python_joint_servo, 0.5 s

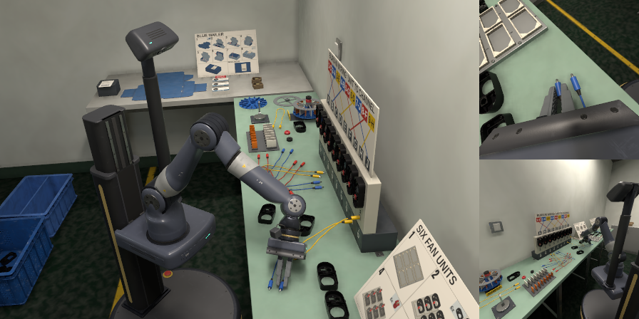R joints -8 44 79 -48 61 108, 592 -75 16, 17 -63 -75, -96 -26 0, 11. Torso joints 355. Base. Camera 1049 -874 956, -51 70 -49, 83 56 -6
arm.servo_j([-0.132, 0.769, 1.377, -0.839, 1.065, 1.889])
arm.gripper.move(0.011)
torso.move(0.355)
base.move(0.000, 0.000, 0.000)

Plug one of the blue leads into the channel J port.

arm.servo_j([-0.136, 0.734, 1.365, -0.826, 1.096, 1.847])
arm.gripper.move(0.000)
